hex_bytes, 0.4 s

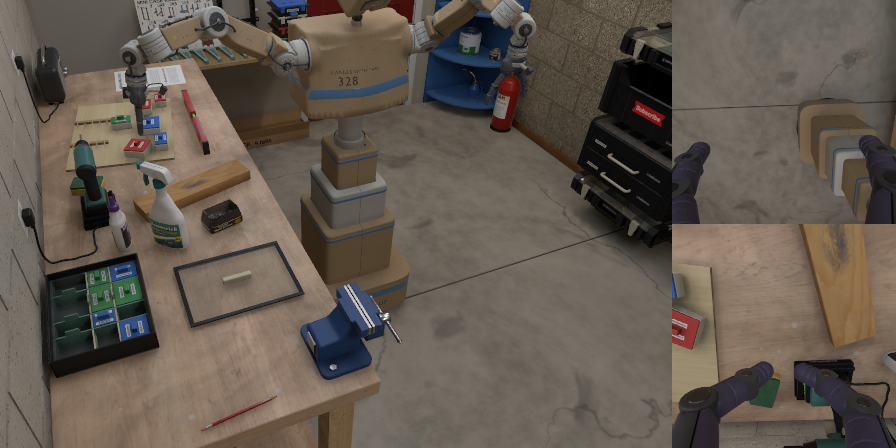R -587 864 1516, -11 99 -4, 32 0 -95, 17, tips 0 -17 146, 0 16 147. L 585 818 1690, 0 100 0, -92 0 -40, 126, tips 0 75 146, 0 -74 147. Base. Camera 1965, 1 63 78, 100 -2 0

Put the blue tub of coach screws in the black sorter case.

804801800800800800DD08008008008008008008037FF805800800800000800800800800800800375A317F7
